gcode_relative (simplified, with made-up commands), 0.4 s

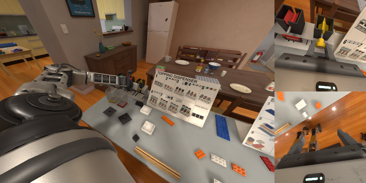R 271 -259 260, 0 0 -100, 0 -100 0, 110. L 524 495 153, 74 19 -64, 26 -97 1, 30. Base. Head 45 38. Camera 101 61 579, 56 56 -61, 71 -71 0

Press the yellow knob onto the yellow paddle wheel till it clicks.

T2 G91 G1 X10.1 Y3.1 Z-1.2 A0.0 B0.0 C-0.5 S0.0
